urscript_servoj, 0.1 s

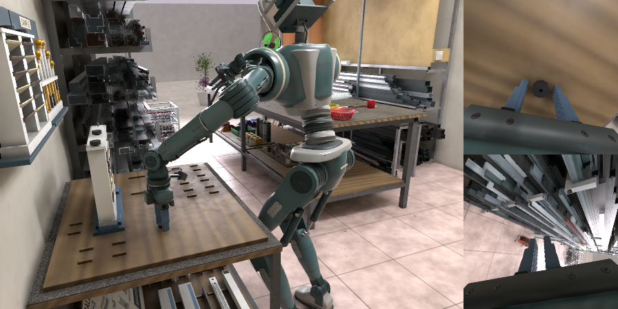R joints 100 36 -95 115 -136 69 -11, 557 -71 354, 80 17 -57, 56 11 82, 13. L joints 98 120 -131 93 -98 55 48, 133 623 30, 0 2 -100, -94 33 0, 46. Torso joints 366. Base. Camera -642 1178 532, 63 -72 -30, -76 -65 -3
servoj([1.7504, 0.6288, -1.6664, 1.9986, -2.3655, 1.1993, -0.1991]) # right
rq_move(225) # right
servoj([1.7074, 2.0882, -2.2943, 1.6281, -1.7087, 0.9668, 0.8456]) # left
rq_move(149) # left
set_torso([0.366])
set_base([0.000, 0.000, 0.0000])

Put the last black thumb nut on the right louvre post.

servoj([1.7057, 2.0900, -2.2915, 1.6286, -1.7083, 0.9686, 0.8443]) # left
rq_move(200) # left
set_base([0.000, 0.000, 0.0002])
